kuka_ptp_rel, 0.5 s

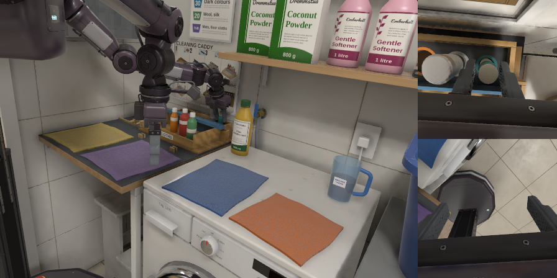R joints 95 57 -111 121 -74 -6 153, 384 -222 1044, 0 0 -100, 0 -100 0, 110. L joints 42 13 -6 42 0 -66 38, 701 381 946, 29 24 -93, 64 -77 0, 33. Torso joints 900. Base. Camera 367 -879 1321, 21 91 -35, 98 -19 8

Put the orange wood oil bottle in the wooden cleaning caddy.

L: PTP_REL {A1 -5.56, A2 0.48, A3 1.39, A4 16.31, A5 0.04, A6 -10.86, A7 -0.13}
